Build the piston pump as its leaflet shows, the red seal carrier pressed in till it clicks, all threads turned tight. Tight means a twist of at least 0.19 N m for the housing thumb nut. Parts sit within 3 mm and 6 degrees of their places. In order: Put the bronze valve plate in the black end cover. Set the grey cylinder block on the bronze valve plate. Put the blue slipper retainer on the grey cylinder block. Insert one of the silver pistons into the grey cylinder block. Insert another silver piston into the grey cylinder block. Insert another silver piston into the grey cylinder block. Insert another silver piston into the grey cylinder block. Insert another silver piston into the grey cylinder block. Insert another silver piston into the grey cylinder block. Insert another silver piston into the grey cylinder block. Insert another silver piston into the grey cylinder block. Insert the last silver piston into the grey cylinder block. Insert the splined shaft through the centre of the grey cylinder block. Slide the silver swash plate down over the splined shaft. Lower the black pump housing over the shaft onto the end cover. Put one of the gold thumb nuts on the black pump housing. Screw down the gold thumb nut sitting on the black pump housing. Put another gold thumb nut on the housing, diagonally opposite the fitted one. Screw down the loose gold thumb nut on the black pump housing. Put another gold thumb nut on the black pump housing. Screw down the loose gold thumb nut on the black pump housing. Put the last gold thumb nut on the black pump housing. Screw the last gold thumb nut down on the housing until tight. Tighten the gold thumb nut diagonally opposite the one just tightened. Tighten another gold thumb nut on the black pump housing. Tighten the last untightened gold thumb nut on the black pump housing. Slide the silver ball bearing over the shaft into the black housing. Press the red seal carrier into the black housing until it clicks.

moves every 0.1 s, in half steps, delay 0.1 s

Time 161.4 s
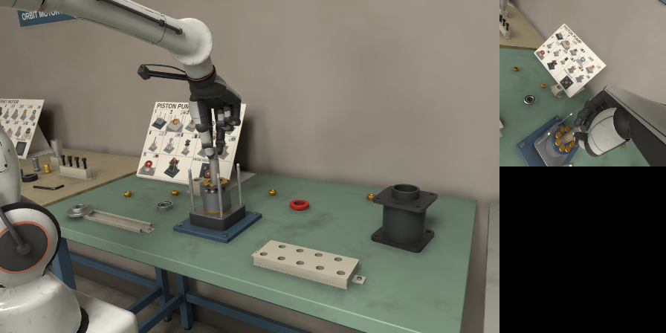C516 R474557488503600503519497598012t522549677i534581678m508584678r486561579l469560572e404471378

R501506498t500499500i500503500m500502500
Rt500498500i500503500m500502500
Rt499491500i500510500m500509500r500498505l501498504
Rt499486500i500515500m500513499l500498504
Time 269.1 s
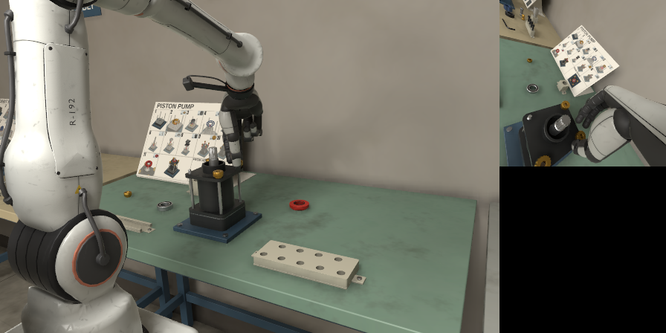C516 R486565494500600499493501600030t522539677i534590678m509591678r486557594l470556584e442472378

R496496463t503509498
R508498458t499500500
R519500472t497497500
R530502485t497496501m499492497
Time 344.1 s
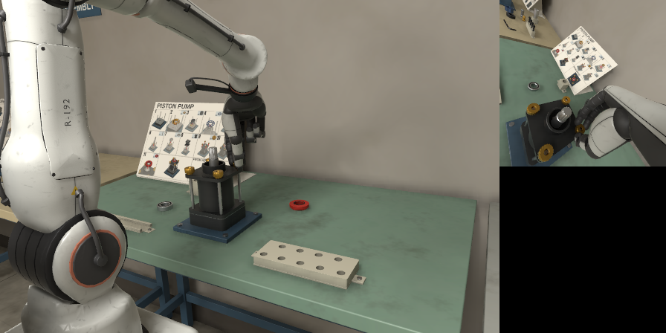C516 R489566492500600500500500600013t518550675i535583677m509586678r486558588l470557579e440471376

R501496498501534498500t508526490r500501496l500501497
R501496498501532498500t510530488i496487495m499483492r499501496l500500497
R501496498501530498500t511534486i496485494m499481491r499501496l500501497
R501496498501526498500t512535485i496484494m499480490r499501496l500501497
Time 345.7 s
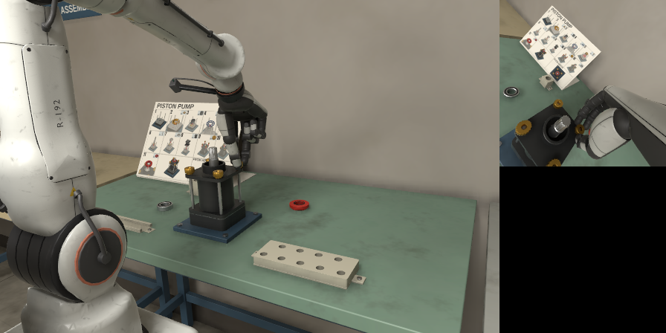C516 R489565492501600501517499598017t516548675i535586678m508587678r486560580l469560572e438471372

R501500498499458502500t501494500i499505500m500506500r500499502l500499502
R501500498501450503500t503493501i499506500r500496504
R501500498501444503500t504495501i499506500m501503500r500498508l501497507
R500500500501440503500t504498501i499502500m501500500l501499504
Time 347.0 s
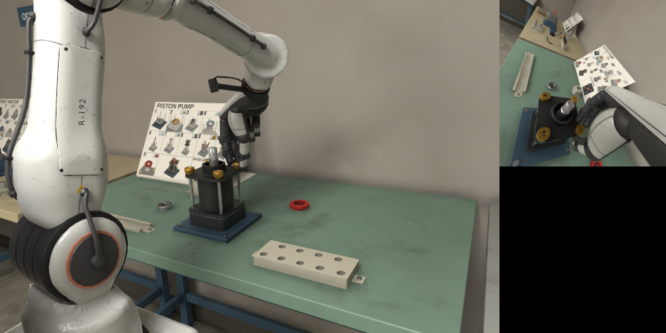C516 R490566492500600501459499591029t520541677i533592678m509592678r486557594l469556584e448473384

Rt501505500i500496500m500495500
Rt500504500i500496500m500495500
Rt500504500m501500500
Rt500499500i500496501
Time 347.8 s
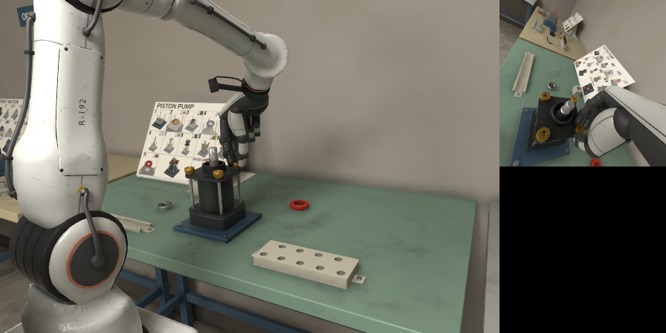C516 R490566492500600501459499591016t521549676i534586677m509586678r486557592l470556583e448473385

R498498499500506500500r500500496l501501496
R497498498500516500500t503530488i498486495m499484493r500500496l501501497
R497498498500524500500t504530488r500500496l501501497
R499498497500530500500t504529489i498488496m499485493r500501496l500501497
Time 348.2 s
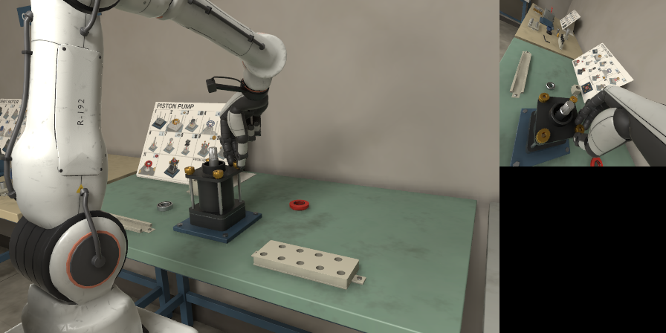C516 R490566492500600500467500594014t520550676i534585677m509586678r486557587l470557578e446473382

R499498497500534500500t506532487i497487495m498482492r500501496l500501497
R498498499501536498500t507536485i497485495m498480491r500501496l500501497
R498498499501538498500t507530488i497488496m499482492r499501496l500501497
R499498497501536498500t509530489r499501497l500501497
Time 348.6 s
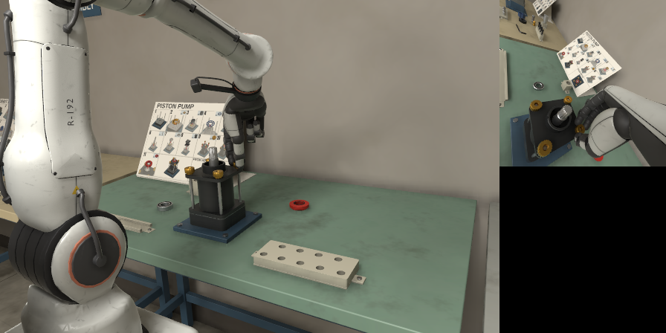C516 R489566491500600500492500600013t517551675i534584677m508586678r486558582l470559574e441472377

R501498498501536498500t510529489r499502498
R501498498499534497500t512529489l500500499
R501496498499532497500t512533487i497487495m499480491r500502499
R501496498501530498500t514537484i496485494m499478489r500502499
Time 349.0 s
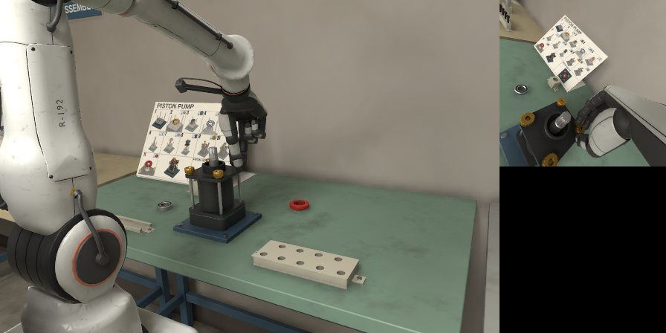C516 R489566492500600500518500598013t516551675i534583677m509587678r486560580l469560572e438471372

R501496498501524498500
R501496498500518500500t515537484
R501496498500512500500t516537484
hold
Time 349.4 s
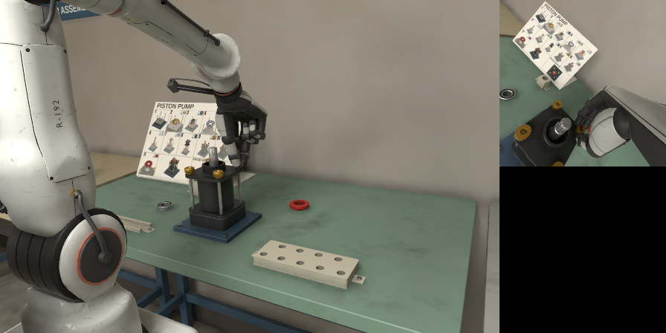C516 R489566492501600501533499595012t515551675i534583677m510587678r486561579l469559572e437471371

hold
R504496498500498500500t515530488i497488495m498481491
R504498498500490500500t506512497i499495499m499493498
R502498497498478499500t500499500i500501500m500501500
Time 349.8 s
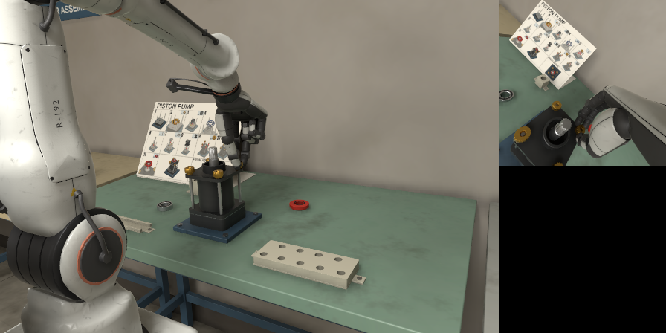C516 R489566492501600501531499595013t515551675i534583677m510587678r486561579l469559572e437471371

R502498497498466499500
R504498498499460502500t499498500i499501500m500502500
R504500498501458503500t499498500i499501500m500502500
R503500499501452503500t500494500i500504500m500505500r500499501l500499501
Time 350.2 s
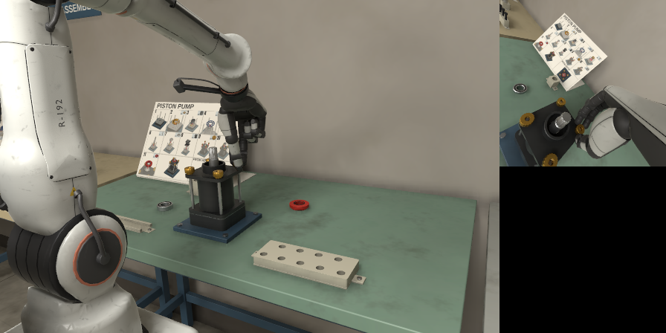C516 R489565491501600500505500600018t515548676i534586678m510590679r486561579l469559572e440471375

R501500498501444503500t504493500i500507500m500504499r500498506l501498505
R501500498501442503500t505494501i500508500m499502499r500498505
R501500498501452503500t505497501i499504501r500498509l501498508
R500500500499474502500i500499501m499499500r500499506l500499505
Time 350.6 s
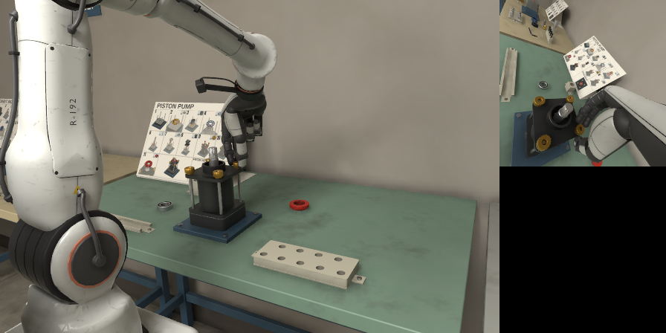C516 R490565491501600501466499594031t519541676i534594678m509593678r486559584l469557577e446473383

Rt502500500i500497500m500499500r500500505l500500504
Rr500500503l501500502
Rr500500503l501500502
Rl501500502
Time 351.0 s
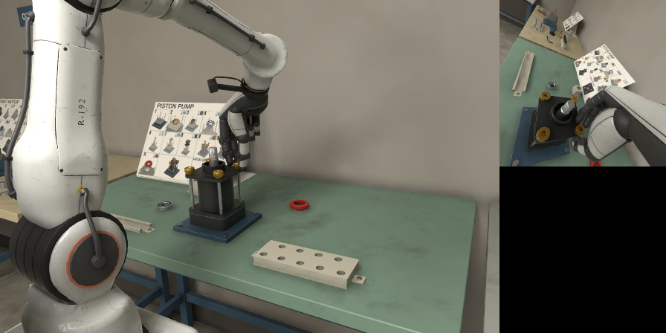C516 R490566492500600501460500591030t521541676i534592678m509592678r486558591l469556582e447473384

Rt500502500i500499500m500498500r500499502l500499502
Rt500504500i500496500m500495500
Rt500504500
Rt500504500i500496500m500495500
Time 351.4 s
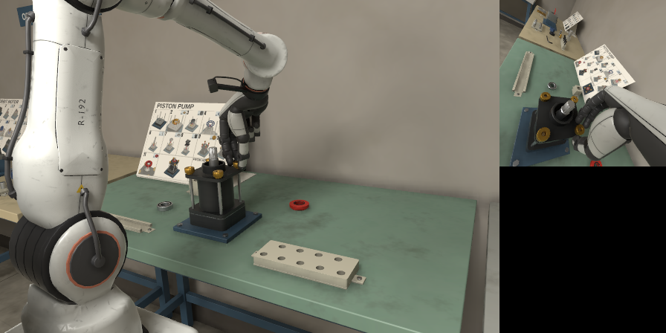C516 R490566492500600501460500592023t521544676i534589678m509588678r486557594l469555584e447473384

Rt500504500i500496500m500495500
R499498497i500496500m500500499
Rt500504500i500495500m500501499
Rt501505498i499498499m500495498l501500500
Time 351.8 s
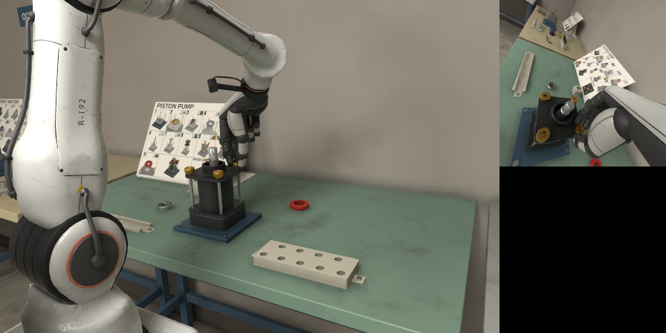C516 R490566492500600501460500592018t521547677i534585678m509588678r486557594l469555584e447473384

Rt502519494i498492497m499487496r500500497l501501497
Rt503527490i497487495m499483494r500500496l501501496
Rm499485494r500500496
R499498497500510500500t503529489i497486495m499484493r500500496l501501496
R499498497500520500500t504533487i497484494m499482492r500500496
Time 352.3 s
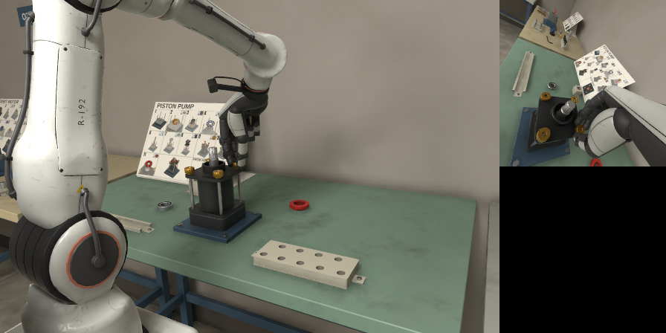C516 R490566492500600501461500592014t521549676i534584678m509585678r486557589l470556580e447473384

R499498497500528500500i497485494r500501496l501501497
R501498498500534500500t504525491i498489496m500486494r500501496l500501497
R501496498501536498500t505525491r499501496l500501497
R501496498501538498500t507529489i497488496m500484493r499501496l500501497
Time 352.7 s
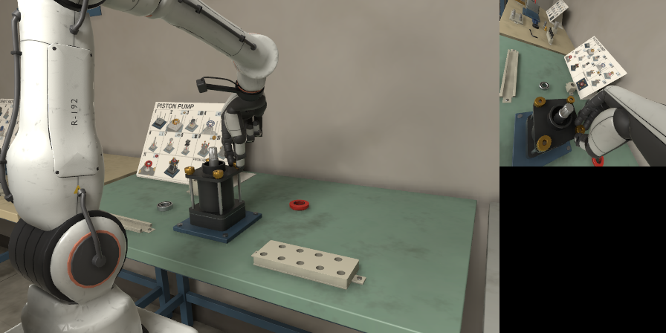C516 R489566492500600500482500598013t518550676i534583677m508586678r486558584l470558576e443472379

R501498498501538498500t509533487i497486495m499481492r499501497l500501497
R502498497501536498500t511536485i497484494m499479490r500501497l500501498
R502498497501534498500t512536485r500502498
R502498497499534497500t513536485m499478490
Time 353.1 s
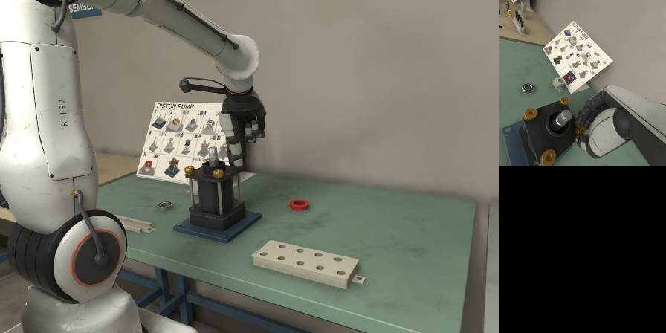C516 R489566491500600501509499600012t515551675i535582677m509587678r486559580l469559573e439471373

R501496498499530497500t514535485r499502499
R501496498501526498500t514531488i496487495m499479491l500500499
R501496498500520500500t515535485i495486494m498477489
R503496499498514499500
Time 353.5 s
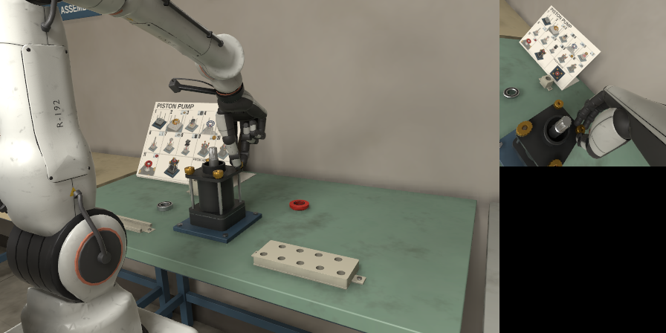C516 R489566492501600501530499596012t515551675i535581677m509587679r485561579l469560572e437471371

R504498498498510499500t516535485
Rt517535485i496485494
R505496499501502498500
hold
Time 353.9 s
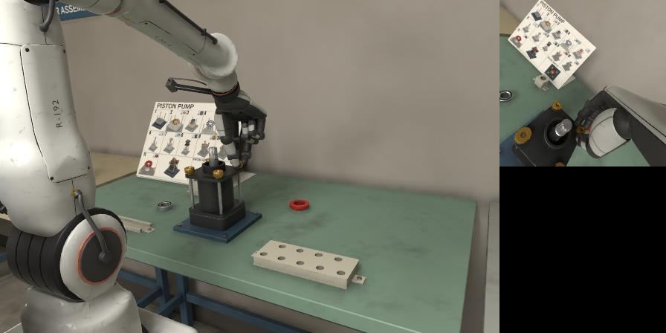C516 R489566492501600501534499594012t515551675i534582677m507587678r485561579l468559572e437471370

hold
R505498499500496500500t515529489i497488495m501482491
R506498497500490500500t506511497i499495498m500493497
R506498497499478502500t499500500i500501500m499500500
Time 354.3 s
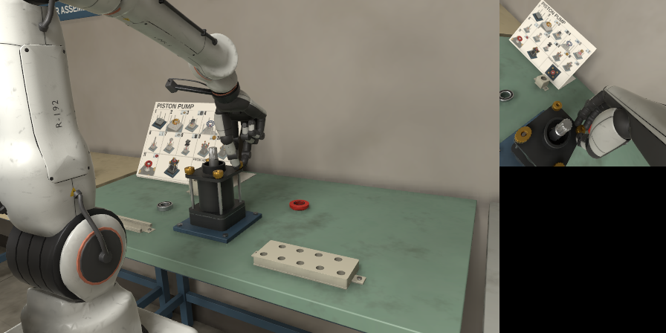C516 R489566492501600501531499595012t516551675i534582677m508587678r485561579l468559572e437471371

R504498498497466501500t499499500m499501500
R505498499500460500500t499498500i499501500m500502500
R505500499502458501500t499498500i499501500m500502500
R504500498501452503500t500495500i499504500m500505500r500499501l500499501
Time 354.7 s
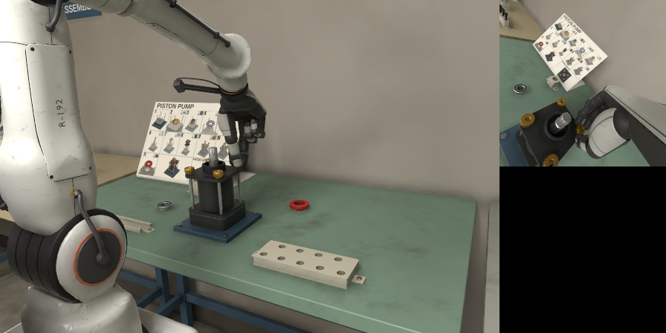C516 R489566491501600500506499600018t515548675i534585678m507589679r485561579l468559572e440471375

R503500499499444502500t503493501i499507500m501504500r500498506l501498505
R503500499499440502500t505494501i499507500r500498505l501498504
R501500498501450503500m502500499r500498509l501498508
R501500498501476503500t503499500i500501500r500500506l501499505
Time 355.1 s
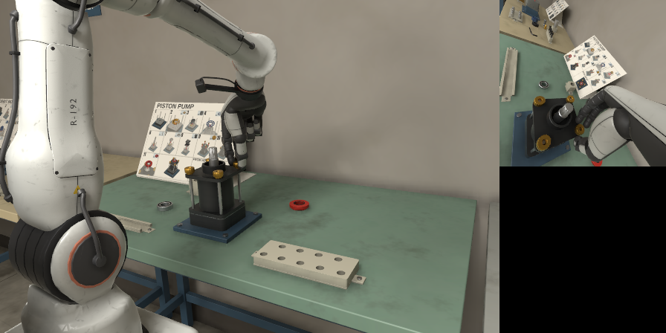C516 R490566491501600500466500594030t519542676i533593678m508593679r485559584l469557576e447473383

Ri501499500r500500505l501500504
R498498499r500500503l501500502
Rr500500503l500500502
Rl500500502
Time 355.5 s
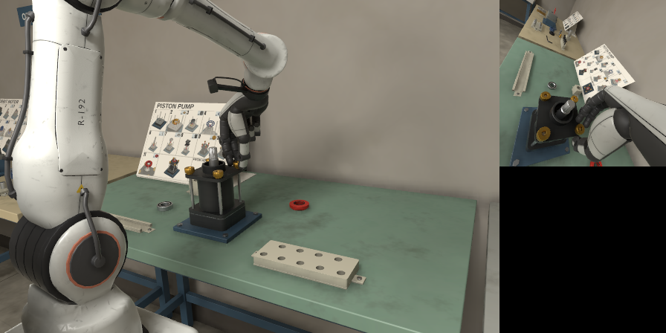C516 R490566492500600501460500592030t521541676i534592678m509592678r486558592l469556582e447473384

Rr500499502l501500502
R498498496
Rl501499501
hold
hold
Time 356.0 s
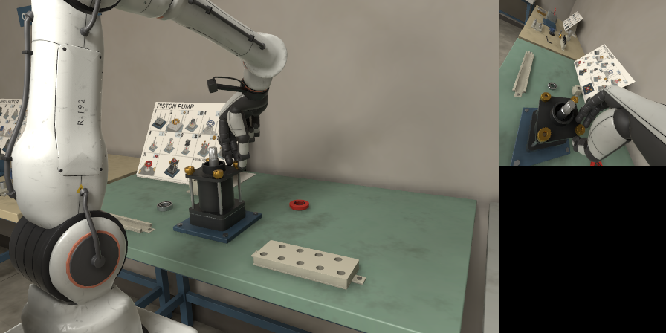C516 R489566491500600501460500592030t521541676i534592678m509592678r486557594l470555584e447473384

R500500500t501504500i500496500m500496500
hold
Ri500496500m500496500
Rt500503500i500496500m500495500
Rt500503500i500496500
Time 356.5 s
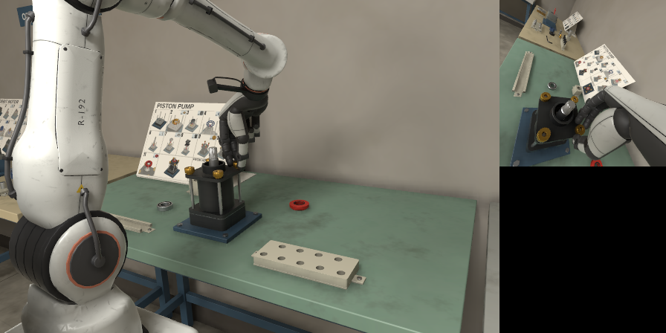C516 R489566492500600501460500592021t522545676i534588678m509588678r486557594l470555584e447473384

Ri499496500m500501500
Rt500503500i499496500
Rt500504499i499498499m500496498
Rt501516495i499492497m500489496r500501497l500501497
Rt502523492i498489496m499486495r500500496l501500496
R499498497500504500500t503526491i498487496m499486495r500500496l501501496
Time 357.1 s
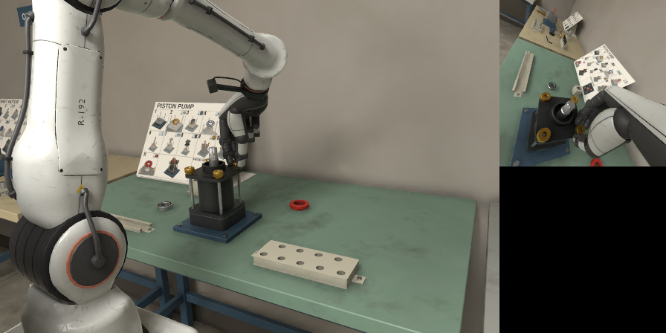C516 R489566492500600501460500592015t522549676i534584677m509586677r486557592l470556583e447473384

R499498497500514500500r500500496l501501496
R499498497500524500500r500500496
R499498497500530500500t503527490i497487496m499485494r500501496l500501497
R501498498500536500500t504527490r500501496l500501497
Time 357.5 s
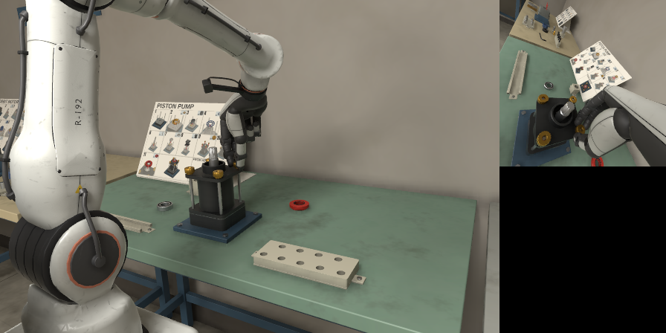C516 R489566492500600500472500596014t520549676i534583677m509586678r486557587l470557578e444472381

R501498498501536498500t506529489i497487495m499483493r500501496l500501497
R501498498501536498500t507525491i498489496m500485494r500501496l500501497
R502498497501538498500t509529489i497488495m500483493r500501496l500501497
R502498497499536497500t511533487i497487494m500481491r500501497
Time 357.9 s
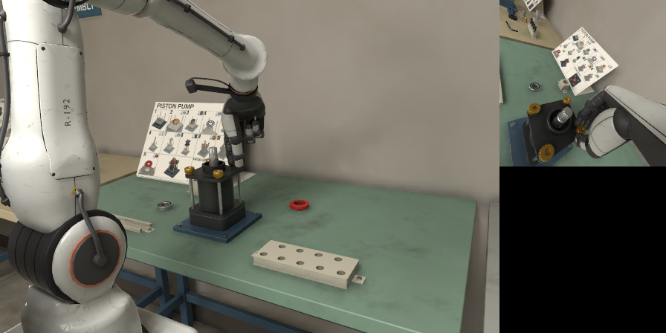C516 R489566492499600501499499600013t516550675i534581677m509587678r486558582l469559574e440471375

R502498497499534497500t512536485i496485494m499478490r499502498
R504498498501532498500m498477489
R504498498501528498500t512535485r499502499
R505498499499524497500
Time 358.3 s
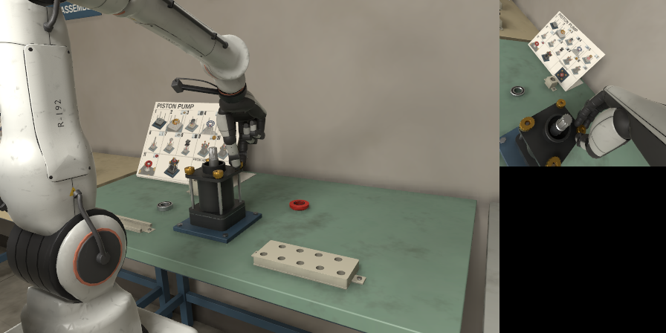C516 R488566492500600501523499597012t516551675i534580677m508588679r485560580l469559573e437471371

R505496499499518497500
R505496499499512497500
Rt516535485
hold
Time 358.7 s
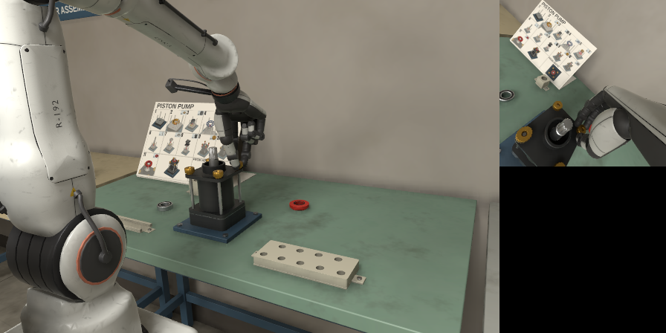C516 R488566492501600501534499594011t515551675i534580677m507588679r485561580l469559572e437471370

hold
R506496497500502500500t510520493i498492497m501487494
Rt501502500i500499500m500499500
Rt500499500i500501500m500501500
